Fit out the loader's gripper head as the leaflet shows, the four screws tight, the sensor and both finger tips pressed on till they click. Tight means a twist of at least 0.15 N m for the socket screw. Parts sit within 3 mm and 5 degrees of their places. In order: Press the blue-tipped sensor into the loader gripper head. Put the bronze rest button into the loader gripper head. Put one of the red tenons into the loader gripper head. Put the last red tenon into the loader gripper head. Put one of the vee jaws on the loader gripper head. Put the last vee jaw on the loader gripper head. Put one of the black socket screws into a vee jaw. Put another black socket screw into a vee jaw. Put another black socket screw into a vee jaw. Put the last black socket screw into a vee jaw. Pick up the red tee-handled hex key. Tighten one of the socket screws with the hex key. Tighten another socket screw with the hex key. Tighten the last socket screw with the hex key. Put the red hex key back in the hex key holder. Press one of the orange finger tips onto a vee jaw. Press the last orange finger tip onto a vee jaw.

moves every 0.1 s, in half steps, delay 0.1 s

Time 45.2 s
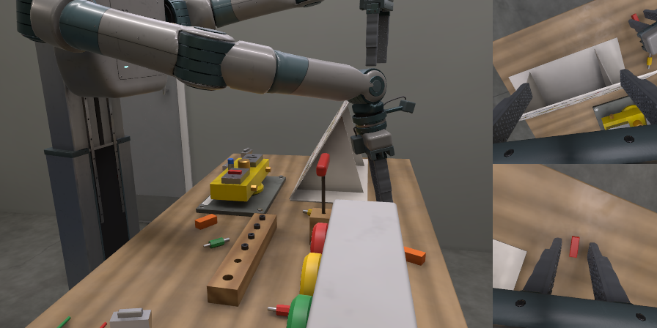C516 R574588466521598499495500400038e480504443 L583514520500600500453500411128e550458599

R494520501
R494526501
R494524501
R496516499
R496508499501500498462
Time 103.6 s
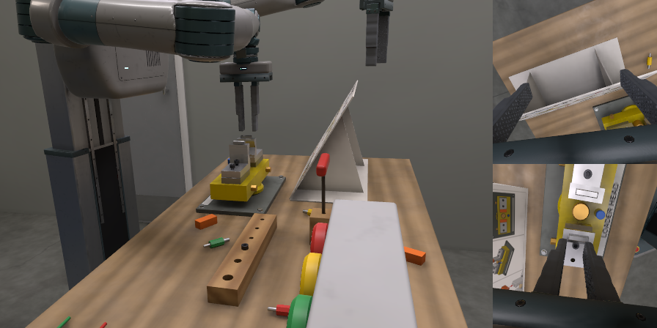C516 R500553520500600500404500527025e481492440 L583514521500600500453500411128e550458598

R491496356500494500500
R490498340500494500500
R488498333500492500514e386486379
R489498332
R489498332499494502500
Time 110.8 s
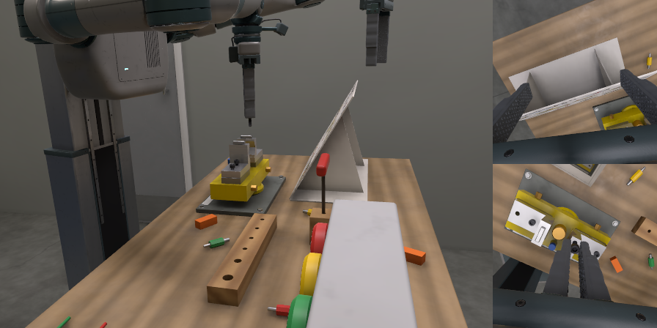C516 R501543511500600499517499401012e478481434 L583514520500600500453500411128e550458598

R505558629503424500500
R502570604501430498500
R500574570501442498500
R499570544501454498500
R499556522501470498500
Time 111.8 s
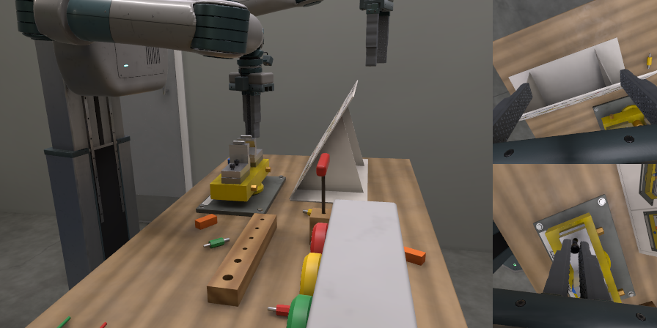C516 R503562535500600500569500428012e487491453 L583514520500600500453500411128e550457598

hold
hold
hold
R495498496
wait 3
R498498499
hold
hold
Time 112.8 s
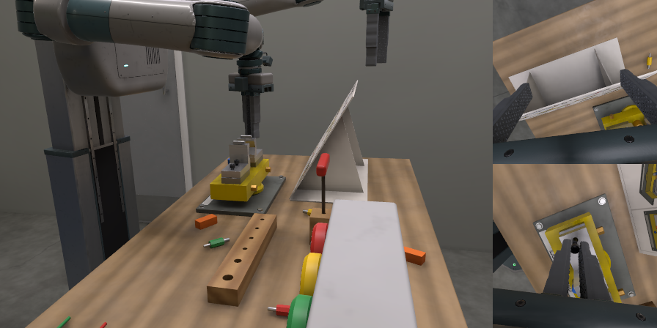C516 R503562535500600500570500428012e487491452 L583514520500600500453500411128e550457598

R498504499
R498510499
R498516499
R498516499
R497516500
R497516500
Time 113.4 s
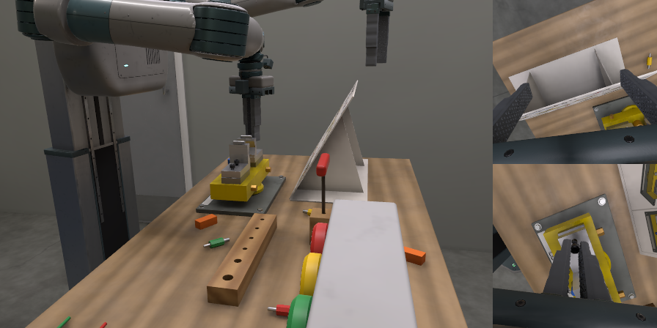C516 R503564535500600500570500428012e487493452 L583514521500600500453500411128e550457598

hold
hold
hold
R497500498
hold
hold
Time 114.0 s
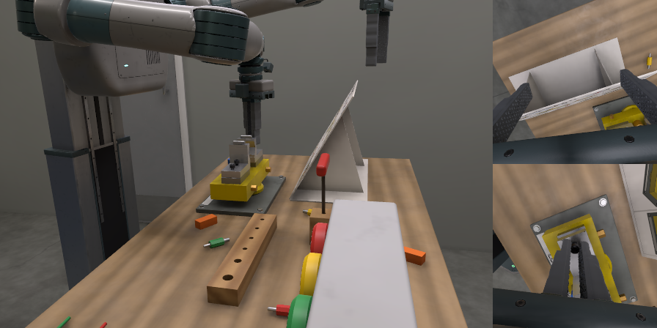C516 R503566535500600500569500428012e487494452 L583514521500600500453500411128e550457598

R497504500
R497510500
R497516500
R497516500500508500500
R498512499500548500500
R498506499500592500500
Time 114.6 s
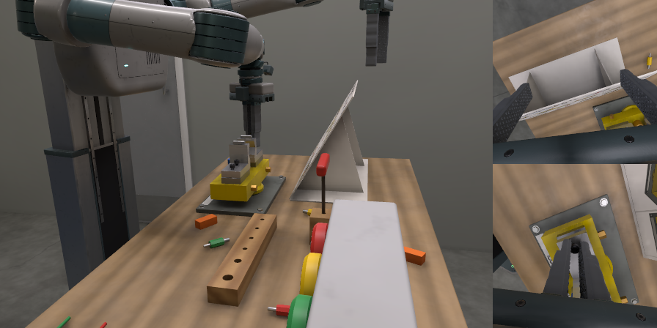C516 R503569535500600500569500428012e486495452 L583514521500600500453500411128e550457598

R498502499500628500500
R498502499500646500500
R498502499500654500500
R498502499500656500500
R498502499500658500500
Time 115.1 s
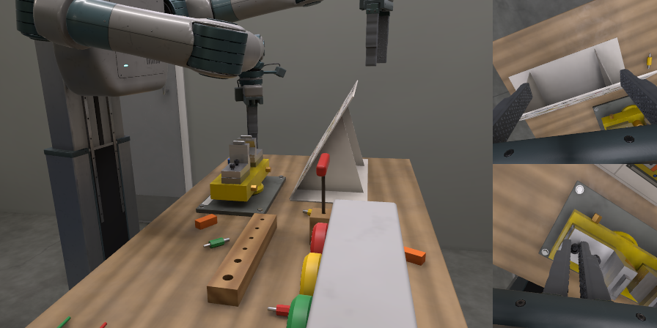C516 R503569535500600500499500400012e485501453 L583514520500600500453500411128e550457598

R498502499500656500500e489550502
R498502499500656500500
R498502499501656498500
R498502499500658497500
R498502499498658499500
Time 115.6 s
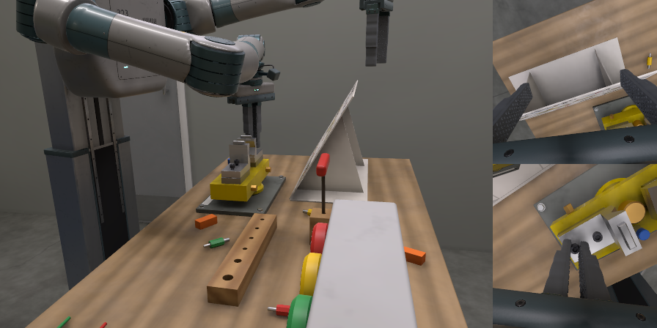C516 R503569535500600500408500460012e483511453 L583514521500600500454500411128e550458598

R498502499500658500500e483556512
R498502499500656500500
R498502499501656498500
R500502500501656498500
R500502500501658498500e477562520
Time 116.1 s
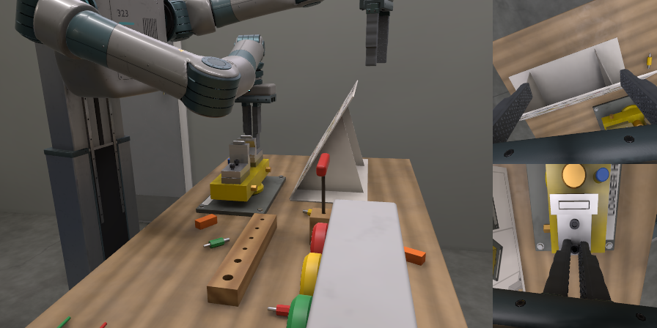C516 R503569535500600500414500552012e481519455 L583514521500600500453500411128e550458598

R500502500500658500500
R500502500500658500500
R500502500500658500500
R500502500498658499500e479550524
R498502499498656499500e485532516
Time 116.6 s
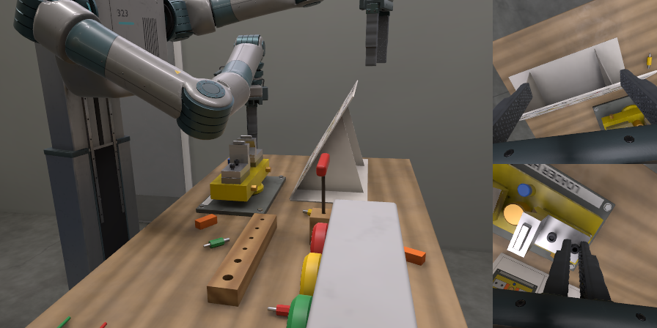C516 R502569535500600500513500599012e476532461 L583514521500600500453500411128e550458598

R498502499498656499500e492516507
R498502499500650500500e496506499
R498502499500610500500
R498502499500566500500
hold
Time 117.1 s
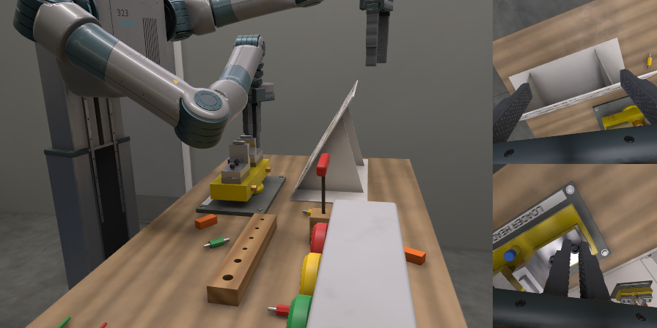C516 R503569535500600500585500552012e475534462 L583514521500600500453500411128e550458598

hold
hold
hold
R498502499500500500513
hold
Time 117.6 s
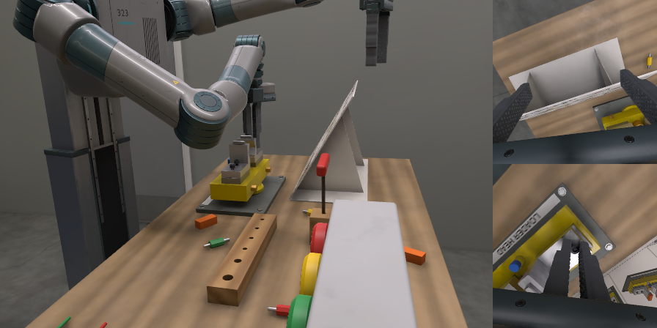C516 R503569535500600500591500541012e475535463 L583514521500600500453500411128e550458598

hold
R498498499
R498496499
R498486499500498500500e512474487
R500470497500494500500e524448478
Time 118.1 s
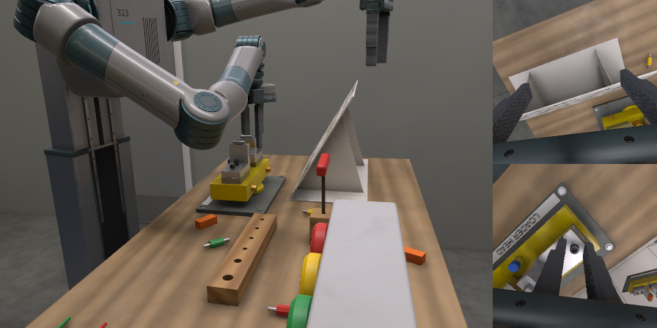C516 R503570535499600500591500541025e475535463 L583514521500600500453500411128e550458598

R504448491500478500500e539408462
R510430480501460498500e543376450
R522420461500440500500e540344430
R533420442500428500500e528324416
R546430422500418500500e509336409
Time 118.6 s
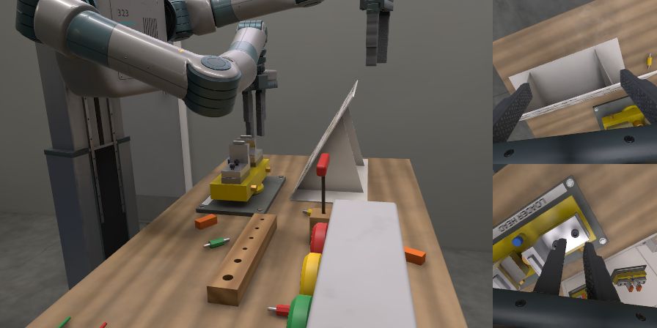C516 R505559532500600499580500561025e481517455 L583514521500600500453500411128e550458598

R555440407502414501500e491374416
R559450395502412501500
R561458386502410501527
R559466379501410498500
R556474372501408498500
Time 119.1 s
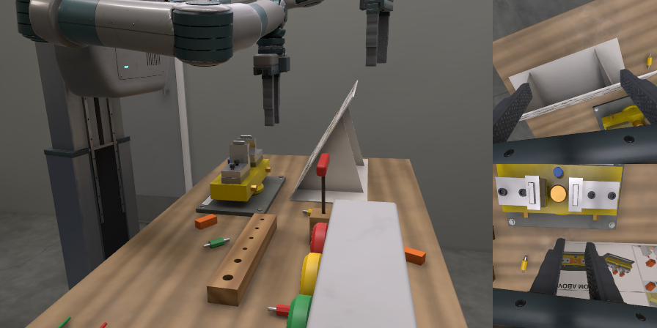C516 R517549513499600500533500594045e480493439 L583514520500600500453500411128e550458598

R553478367501408498500
R552482361500408500500
R548486356498408499500
R545490354498408499500
R539494349498408499500
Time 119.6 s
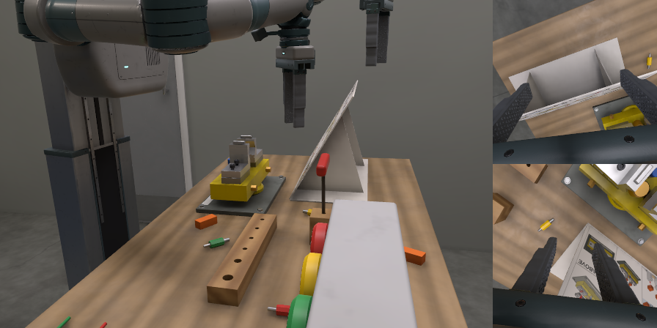C516 R528545484500600500466500594052e470487423 L583514520500600500453500411128e550458599

R533496347500408500500
R527498348501410498500
R522502354500414497500
R516506369500420497500
R511510386498428499500
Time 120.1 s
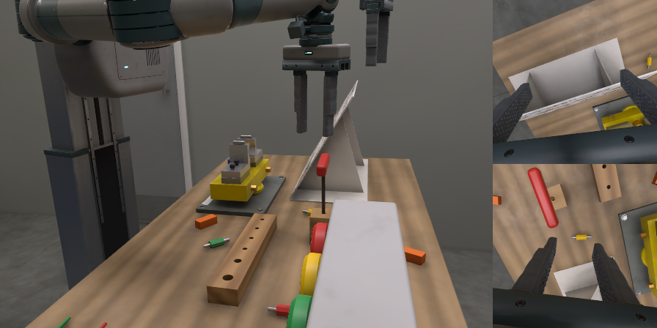C516 R534545455500600501419499558052e460485413 L583514520500600500453500411128e550458599

R506512409498440499500
R503516432498452499500
R501516456498466499500
R499516474498476499500
hold
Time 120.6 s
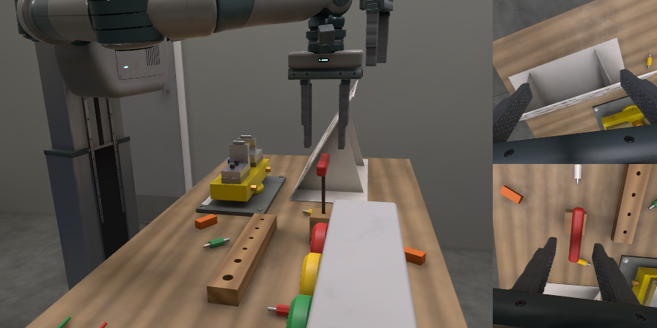C516 R535548441500600500405500530052e456486410 L583514520500600500453500411128e550458599

hold
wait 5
R498498503
hold
hold
R496508502
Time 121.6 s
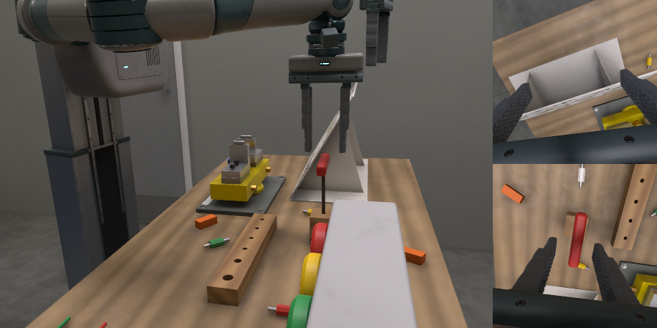C516 R535549441500600500404500527052e456486410 L583514520500600500453500411128e550458599

R497522500
R497544500
R497566500
R497584500
R496596502
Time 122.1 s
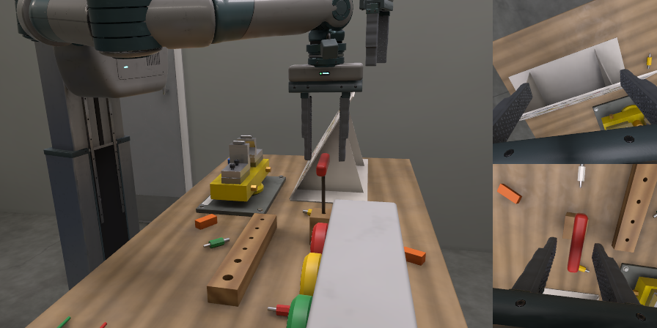C516 R535555441500600500404500527052e456489410 L583514520500600500453500411128e550458599

R496596502
R496592502
R498580503
R496566502500500500500
R499546502
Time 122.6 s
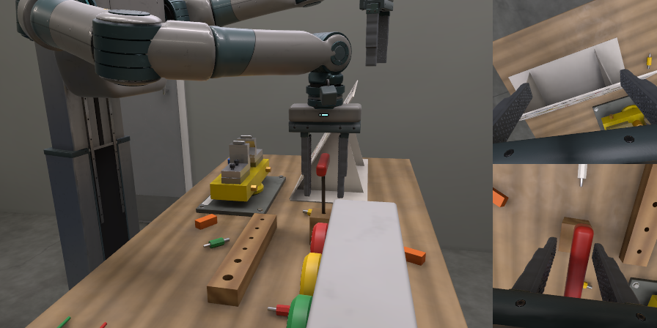C516 R535573441500600500404500527052e455499411 L583514520500600500453500411128e550458599

R497530500
R499516502
R497508500500500500460
R497502500500500500460
R497498500500500500468
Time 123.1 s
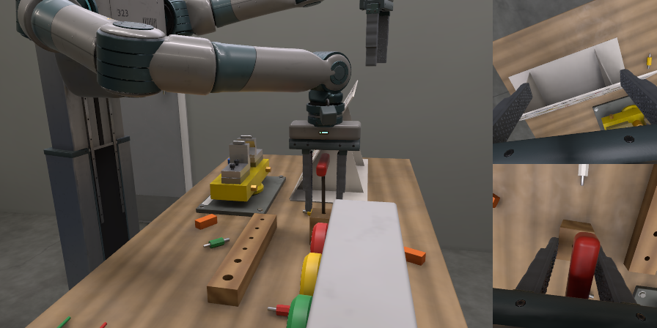C516 R535580441500600500404500527018e455502413 L583514520500600500453500411128e550458599

R497498500
R497496500
R497486500
R497472500
R497454500
R499440502
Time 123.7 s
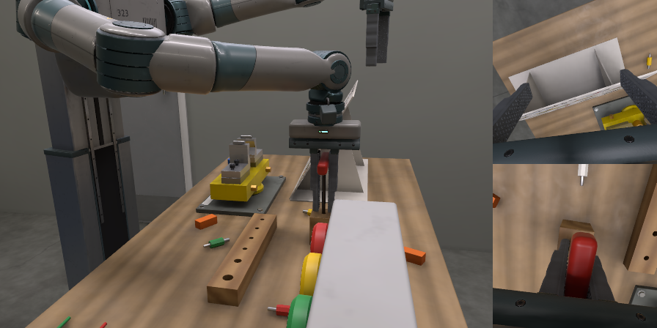C516 R535579441500600500404500527017e455502412 L583514520500600500453500411128e550458599

R499428502
R498424503500496500500
R494424505500476500500
R487426510500454500500
R475430524500426500500
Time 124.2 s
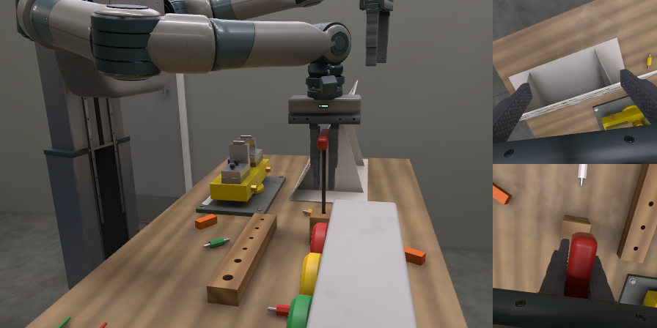C516 R535565441500600500402500521017e455493410 L583514520500600500453500411128e550458599

R462434537500408500500
R450444550500396500500
R443452559502392501500
R436464565500390503500
R431470568500388503500
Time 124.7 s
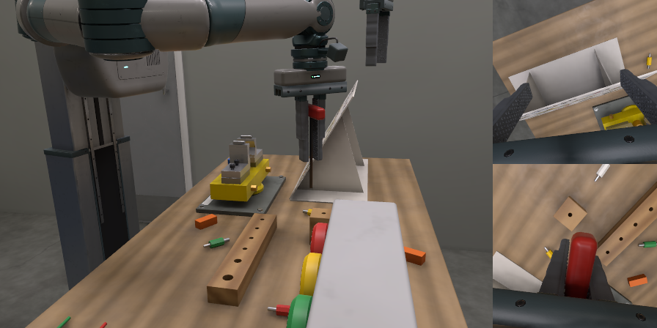C516 R527554450501600500409501459017e452488407 L583514520500600500453500411128e550458599

R427476573499388502500
R425480576500388500500
R424486578502388501500
R423488579502388501500e505494504
R419492581500388503500e510494507
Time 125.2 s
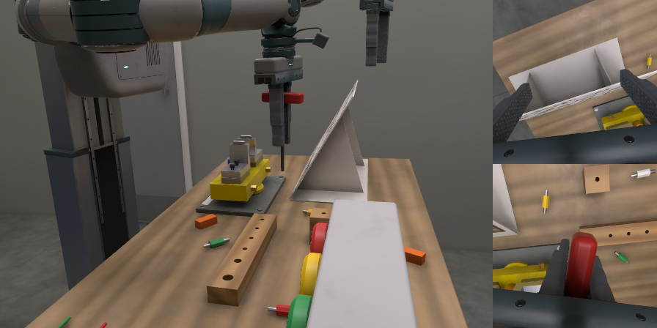C516 R514550464501600500462500407017e451486406 L583514520500600500453500411128e550458598

R417494583499390502500e514496511
R417496583500390500500e516498512
R421498581502394501500
R429500571502404501500
R437500563500414503500 L497496500
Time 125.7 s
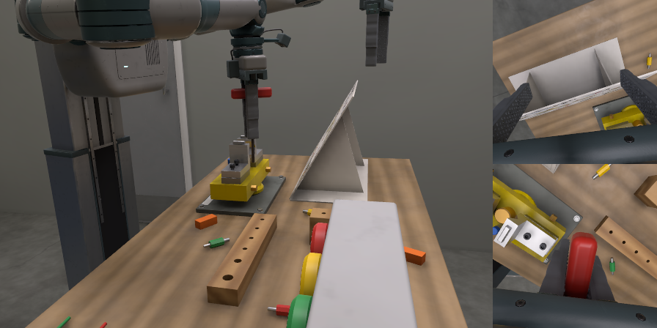C516 R500549478501600500529499404017e453485408 L583515520500600500453500411128e550458598

R449504551500428503500
R460506540500442500500
R472506527500458500500
R482506517500472500500
hold
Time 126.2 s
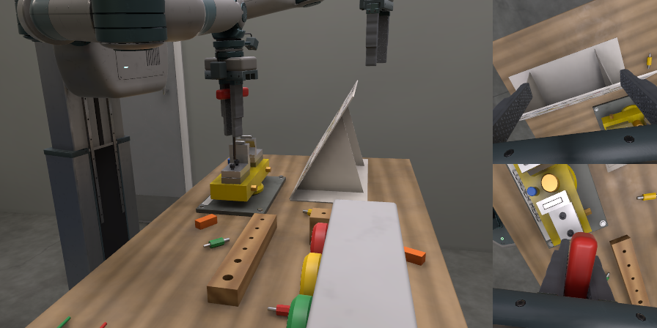C516 R490550488500600500570500429017e457486411 L583514520500600500453500411128e550458598

R494502505
hold
hold
hold
R496502499
R496508499501500498500
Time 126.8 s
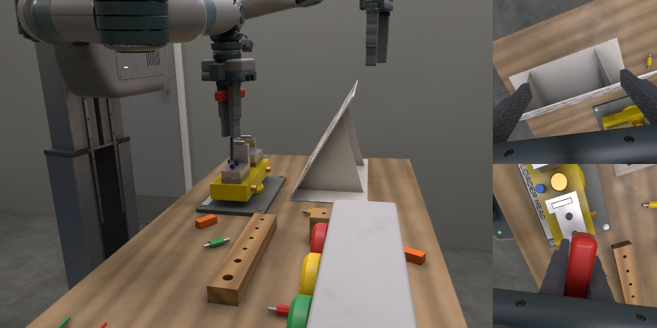C516 R489551489500600500575500433017e458486411 L583514520500600500453500411128e550458598

R497512498
R497512498
R498512499500506500500
R497510500500518500500
R499508502500558500500
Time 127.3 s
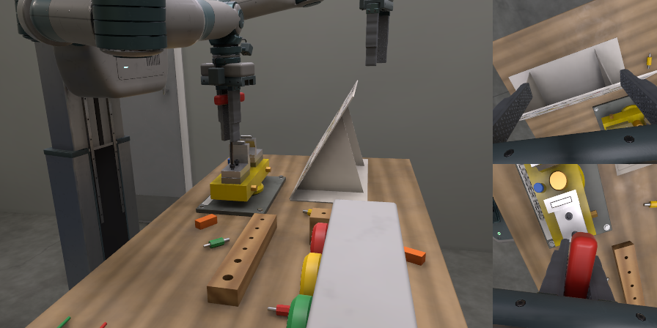C516 R489553489500600500573500431017e457489411 L583514520500600500453500411128e550458598

R496504502500600500500
R496504502500632500500e499514502
R496504502500648500500
R498504503500654500500
R498500503500656500500
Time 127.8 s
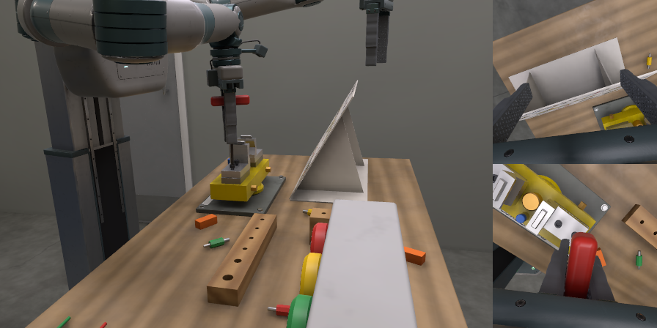C516 R489554489500600500500500400017e457491411 L583514520500600500453500411128e550458598

R499500502500656500500
R497500500501658498500
R497500500501658498500e496516499
R497500500501658498500
R499500502500656500500
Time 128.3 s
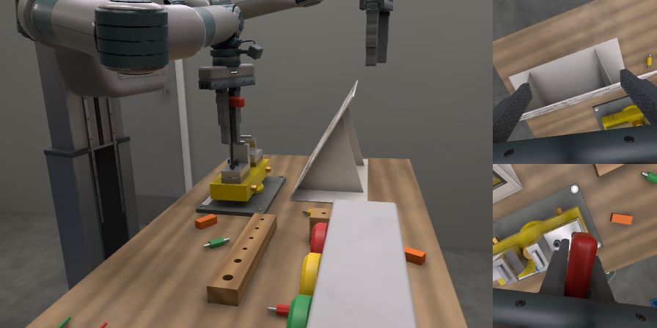C516 R489554489500600500413500451017e457494412 L583514520500600500453500411128e550458598

R499500502502656501500
R499500502500656500500
R497500500500658500500
R497500500500658500500
R497500500500658500500e496516499
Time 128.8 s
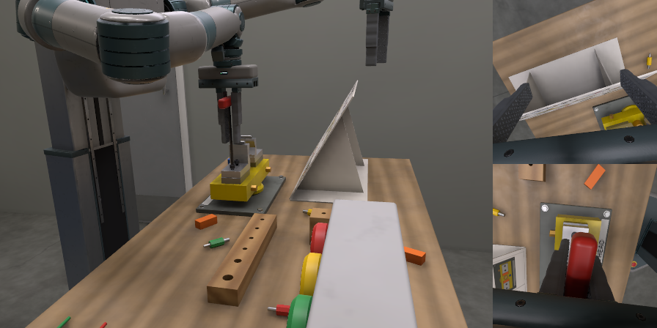C516 R489554489500600499410500543017e457497413 L583514520500600500453500411128e550458598

R498500499500656500500
R497500500500656500500
R497500500500656500500
R496498499500658500500
R496498499500658500500
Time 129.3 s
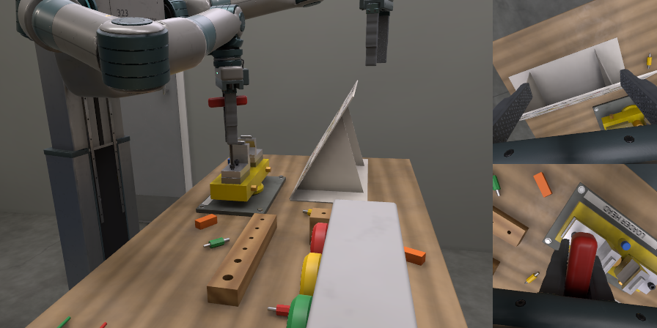C516 R489554489500600500494500600017e456501413 L583514520500600500453500411128e550458598

R496498499500658500500
R496498499502656501500
R497498500502656501500
R497498500502654501500
R497498500500618500500
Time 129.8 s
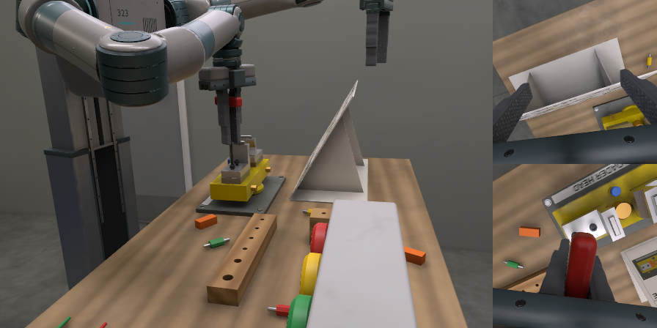C516 R489554489500600500584500554017e455506414 L583514520500600500453500411128e550458599

R497498500500572500500
hold
hold
hold
R497498500500502500500
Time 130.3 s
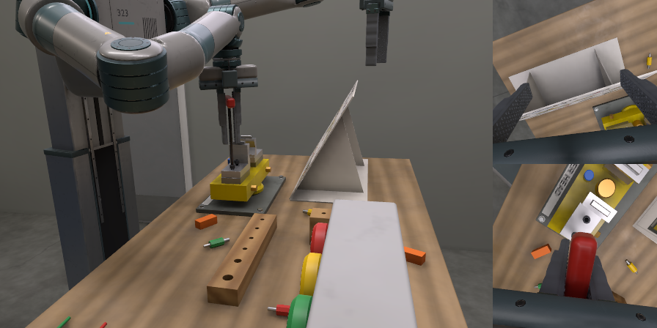C516 R489554489500600500599500515017e455508414 L583514520500600500453500411128e550458599

Re500494497
hold
hold
hold
R497492500500492500500e501486496
R498484503500478500500e506462492
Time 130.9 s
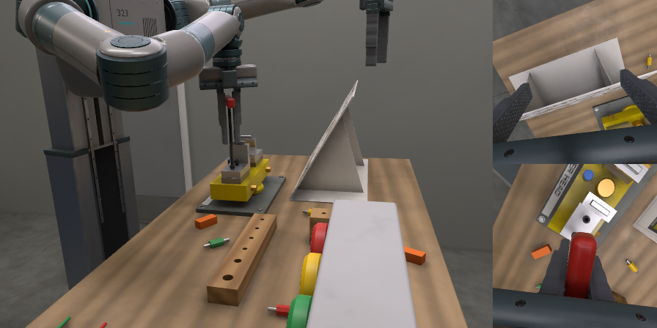C516 R489554489500600500599500515017e455507414 L583514520500600500453500411128e550458598

R498482503500438500500e510408483
R498486503500398500500e510388480
R497492500500368500500e506404485
R498496499502354501500e502440491
R498498499502348501500
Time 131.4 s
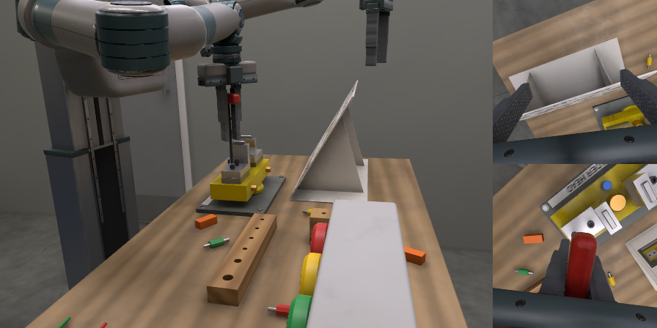C516 R489553489500600500583500556017e457493412 L583514520500600500453500411128e550458598

R498498499502344501500
R497498500501344498500
R497498500501344498500
R496498502501344498500e500488500
R499498502500344500500
